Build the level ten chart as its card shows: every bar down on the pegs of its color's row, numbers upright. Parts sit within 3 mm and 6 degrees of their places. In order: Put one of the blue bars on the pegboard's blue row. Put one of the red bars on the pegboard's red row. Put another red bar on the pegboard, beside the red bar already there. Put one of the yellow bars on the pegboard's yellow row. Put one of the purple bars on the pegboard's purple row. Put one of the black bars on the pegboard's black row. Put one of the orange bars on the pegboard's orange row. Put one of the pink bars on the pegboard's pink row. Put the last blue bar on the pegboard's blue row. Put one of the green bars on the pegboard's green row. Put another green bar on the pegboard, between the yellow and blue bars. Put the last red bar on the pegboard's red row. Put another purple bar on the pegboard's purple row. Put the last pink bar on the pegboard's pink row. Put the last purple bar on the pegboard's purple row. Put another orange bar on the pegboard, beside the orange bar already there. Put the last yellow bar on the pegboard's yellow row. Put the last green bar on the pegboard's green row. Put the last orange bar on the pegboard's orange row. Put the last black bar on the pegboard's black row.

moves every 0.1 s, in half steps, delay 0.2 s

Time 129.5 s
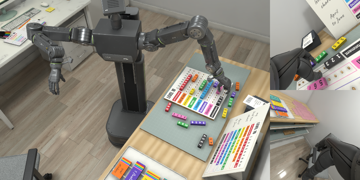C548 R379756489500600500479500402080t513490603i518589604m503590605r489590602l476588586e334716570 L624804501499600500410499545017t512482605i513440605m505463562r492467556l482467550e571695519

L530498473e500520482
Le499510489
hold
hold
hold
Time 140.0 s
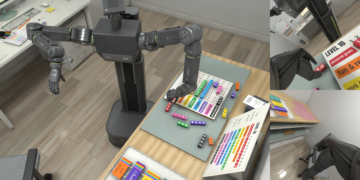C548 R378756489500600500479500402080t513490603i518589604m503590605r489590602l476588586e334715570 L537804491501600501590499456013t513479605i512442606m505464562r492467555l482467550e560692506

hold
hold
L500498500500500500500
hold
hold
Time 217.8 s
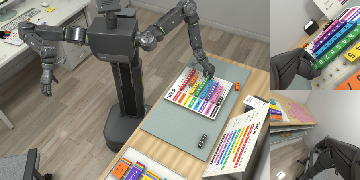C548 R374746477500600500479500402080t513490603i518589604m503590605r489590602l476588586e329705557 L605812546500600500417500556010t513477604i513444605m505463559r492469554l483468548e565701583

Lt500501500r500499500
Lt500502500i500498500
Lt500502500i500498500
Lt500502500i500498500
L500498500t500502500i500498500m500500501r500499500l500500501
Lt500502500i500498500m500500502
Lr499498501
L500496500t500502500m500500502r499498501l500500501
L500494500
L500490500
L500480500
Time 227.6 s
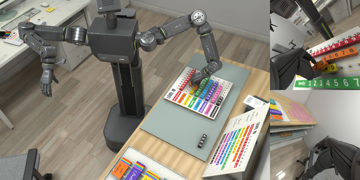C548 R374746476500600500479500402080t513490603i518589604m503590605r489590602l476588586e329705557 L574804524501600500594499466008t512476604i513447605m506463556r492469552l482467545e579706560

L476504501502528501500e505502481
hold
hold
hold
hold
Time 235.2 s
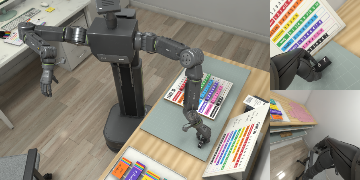C548 R374746476500600500479500402080t513490603i518589604m503590605r489590602l476588586e329706557 L576815428500600500415500553018t512482604i513439605m506464562r492467555l482467550e559709482

L499500502t501495500i500504500
L499502502i500504500
Lt500496500i500504500e492504491
Lt500497500i500504500
Lt500497500i500504500
Lt500497500i500504500
Li500503499l501500499
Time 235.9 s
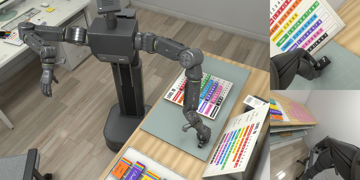C548 R374746476500600500479500402080t513490603i518589604m503590605r489590602l476588586e329706557 L576816428500600500415500553009t513476604i513445605m506464562r492467555l482467550e558709482

Lt500493498i501508498m500500498r500500498l501500498
Lm500500497r500502500
Li501507498r500502500
Lt501494498r500502499
Lr500502499
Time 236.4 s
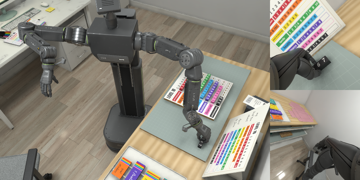C548 R374746476500600500479500402080t513490603i518589604m503590605r489590602l476588586e329706557 L576816428500600500415500553007t513475604i513447605m506464559r492468555l483467549e558709482

Li501506498
hold
hold
hold
hold
hold
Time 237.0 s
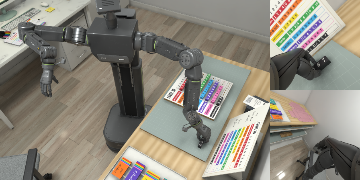C548 R374746476500600500479500402080t513490603i518589604m503590605r489590602l476588586e329706557 L576816428500600500415500553007t513475604i513447605m506464559r492470554l483467548e558709482

L500476503
L500452503500498500500
L496436507500494500500
L492436516500486500500e499450517
L475452542500466500500e492456509
L459472567502442501500e486468498
L444498589502422501500e482488487
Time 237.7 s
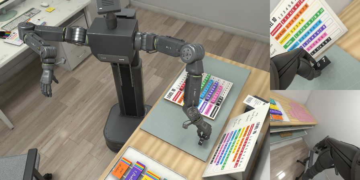C548 R374746476500600500479500402080t513490603i518589604m503590605r489590602l476588586e329706557 L576805429500600499413500549007t513475604i513447605m506464559r492470554l483467548e559700486

L440518596503414500500e481506479
L444532592503420500500e482520475
L454536576503434500500
L469528552503456500500
L483518530500474500500
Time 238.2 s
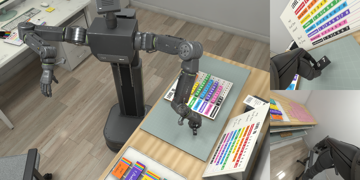C548 R374746476500600500479500402080t513490603i518589604m503590605r489590602l476588586e329705557 L564807447500600499400500495007t513475604i513447605m506464559r492470554l483467548e556700482

L493508512500488500500
L498504506
hold
hold
hold
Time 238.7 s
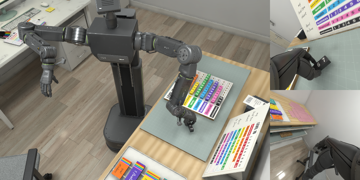C548 R374746476500600500479500402080t513490603i518589604m503590605r489590602l476588586e329705557 L561810452500600500402500479007t513475604i513447605m506464559r492470554l483467548e555702481

L500506503
L500514503
L499520502
L500520500
L502516501
L500512503
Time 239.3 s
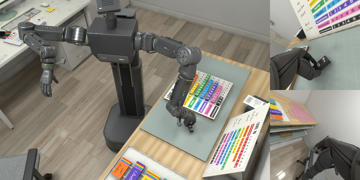C548 R374746476500600500479500402080t513490603i518589604m503590605r489590602l476588586e329705557 L561813452500600500402500479007t513475604i513447605m506464559r492470554l483467548e555705480

hold
L499502502
hold
hold
L500502503
L500506503
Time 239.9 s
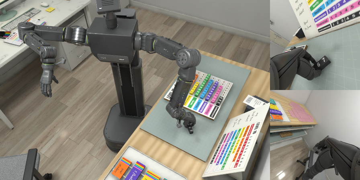C548 R374746476500600500479500402080t513490603i518589604m503590605r489590602l476588586e329705557 L561815452500600500402500479007t513475604i513447605m506464559r492470554l483467548e554706479

L500506503
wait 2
Lt501495499i501505499r500501500
Lt500499500i500502500
Lt500501500i500499500r500499500
Lt500501500i500499500r500499500
Lt500502500i500498500
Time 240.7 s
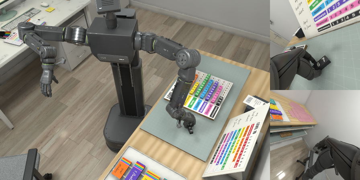C548 R374746476500600500479500402080t513490603i518589604m503590605r489590602l476588586e329705557 L561816452500600500402500479009t513476604i513446605m506464559r492471554l483467548e554707479

Lt500502500i500498500
hold
Lt500502500i500498500m500500501r500499500l500500501
Li500498500m500500502
L502496501t500502500r500499500
L502494501i500499500m500500502r500499500l500500501
L500490503r500499500
L499486502i500499500r500499500
L499476502r500499500
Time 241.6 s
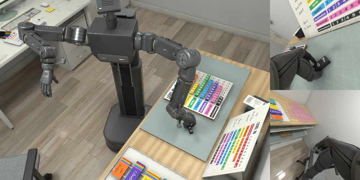C548 R374746476500600500479500402080t513490603i518589604m503590605r489590602l476588586e329705557 L561816452500600500402500479015t513480604i513442605m506464561r492469554l482467550e554706479

L499466502
L500452503500506500500r499499500
L500446503500514500500r499499501
L502450501500540500500e508454528
L502464501500566500500r500499501
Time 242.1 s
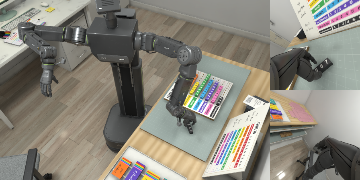C548 R374746476500600500479500402080t513490603i518589604m503590605r489590602l476588586e329705557 L561809452500600500402500481015t513480604i513441605m506464562r492467554l482467550e557700483

L500480503501588498500e522472536
L500490503501600498500e542486553
L500498503500604500500e545490559
L499500502499606502500
L499500502499608502500e530488551
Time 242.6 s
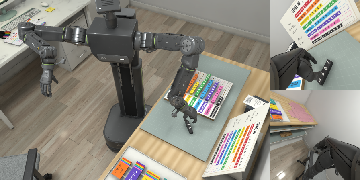C548 R374746476500600500479500402080t513490603i518589604m503590605r489590602l476588586e329706557 L561803452500600500407500536015t513480604i513441605m506464562r492466555l482467550e563694492

L497500503500608500500
L500498503498608499500
L500498503500606500500
L502498504499606502500
L502500504500606500500
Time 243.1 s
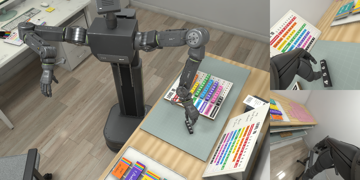C548 R374746476500600500479500402080t513490603i518589604m503590605r489590602l476588586e329706557 L561803451500600500463500593015t513480604i513441605m506464562r492466555l482467550e570693505

L503500505500606500500
L505502504500606500500
L503502503500608500500
L499502502500608500500
L499500502500608500500
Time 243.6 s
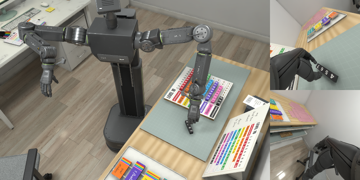C548 R374746476500600500479500402080t513490603i518589604m503590605r489590602l476588586e329706557 L561803452500600500541500591015t513480604i513441605m506464562r492466555l482467550e581706522

L500502500500602500500
L500502500500590500500
L502502501502572501500
L500500503502548501500
L500500503500526500500
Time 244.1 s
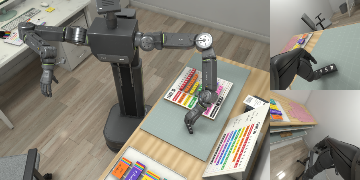C548 R374746476500600500479500402080t513490603i518589604m503590605r489590602l476588586e329706557 L561804452500600500593500537015t513480604i513441605m506464562r492466555l482467550e582720519

L499500502500510500500
hold
hold
L500498503500500500500
L500498503
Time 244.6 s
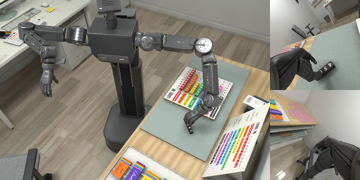C548 R374746476500600500479500402080t513490603i518589604m503590605r489590602l476588586e329706557 L561804452500600500598500521015t513480604i513441605m506464562r492466555l482467550e581723517

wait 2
L500518500t500502500i500499500
L500538500
L500550500
L499548502
L499538502
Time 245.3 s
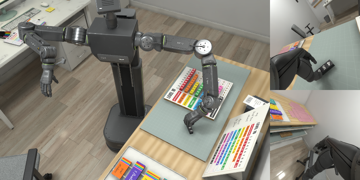C548 R374746476500600500479500402080t513490603i518589604m503590605r489590602l476588586e329706557 L561810452499600501598500521017t513482604i513440605m506464562r492466555l482467550e581726516

L500526503
L499514504
hold
hold
L499498502
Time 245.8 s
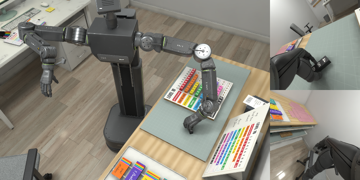C548 R374746476500600500479500402080t513490603i518589604m503590605r489590602l476588586e329706557 L561815452500600500598500521018t513482604i513440605m506464562r492466555l482467550e580730514

hold
Lt500498500i500502500
Lt500496500i500504500
L499500502
L499502502t500496500i500504500
Li500504500
Lt500497500i500504500
Lt500497500i500504500
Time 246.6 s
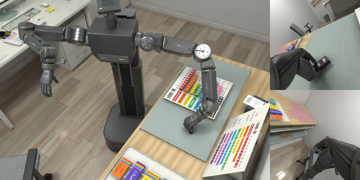C548 R374746476500600500479500402080t513490603i518589604m503590605r489590602l476588586e329706557 L561816452500600500598500521010t513477604i513445605m506464562r492466555l482467550e580730514

Lt500499500i499500500
Lt500497500i500504499
Lt500493498i501508497m500500498r500500498l500500498
Lm500500497
Lt500492498i501509498r500500497
Lt501492498i501508498m500500497l501500498
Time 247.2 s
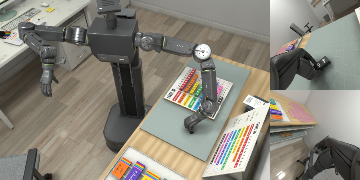C548 R374746476500600500479500402080t513490603i518589604m503590605r489590602l476588586e329706557 L561816452500600500598500521008t513476604i513448605m506464560r492466554l482467549e580730514

Lr500500498
Lm500500497r500500498l501500498
Lr500502499
hold
hold
Lr500501501
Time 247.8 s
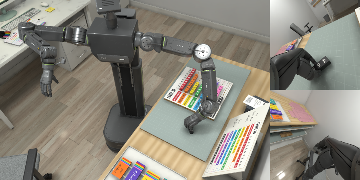C548 R374746476500600500479500402080t513490603i518589604m503590605r489590602l476588586e329706557 L561816452500600500598500521008t513476604i513448605m506464556r492469552l483467546e580730514

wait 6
L499476502
L500454503498498499500
L505436507498494499500
L513436516500486500500
L534452534500464500500
L557470556499438502500e508418556
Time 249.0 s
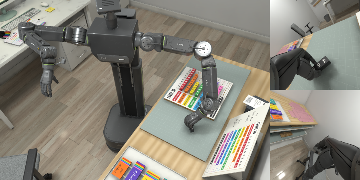C548 R374746476500600500479500402080t513490603i518589604m503590605r489590602l476588586e329706557 L562808452500600500597500523008t513476604i513448605m506464556r492469552l483467546e581723517

L579486574499416502500
L591494584499404502500
L594498590502400501500
L596500591502400501500
L594500590500400500500
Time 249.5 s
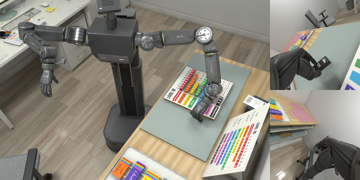C548 R374746476500600500479500402080t513490603i518589604m503590605r489590602l476588586e329706557 L576803465500600499573501569008t513476604i513448605m506464556r492469552l483467546e582706531

L594500590501400498500
L594498590501398498500
L594498590500398500500
L593498588500400500500
L593500588500400500500
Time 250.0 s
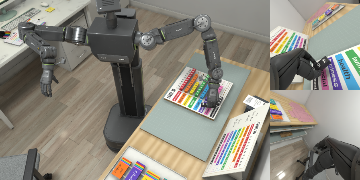C548 R374746476500600500479500402080t513490603i518589604m503590605r489590602l476588586e329705557 L597803484500600500504500600008t513476604i513448605m506464556r492469552l483467546e580701550

L591502587500400500500
L591506584501402498500e490516546
L579508574501414498500
L566508558501430498500
L544506537500454497500
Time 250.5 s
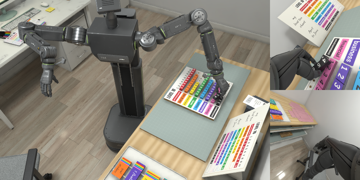C548 R374746477500600500479500402080t513490603i518589604m503590605r489590602l476588586e329705557 L619805505499600500430499571008t513476604i513448605m506464556r492469552l483467546e577704563

L524502518500476497500
L510498506
L504498501501498498500
hold
hold
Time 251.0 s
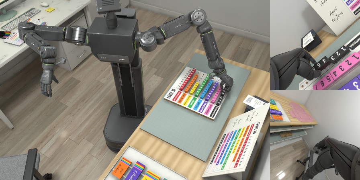C548 R374746477500600500479500402080t513490603i518589604m503590605r489590602l476588586e329705557 L625806510500600500416500555008t513476604i513448605m506464556r492469552l483467546e577706564

L498498499
hold
hold
hold
L499500502
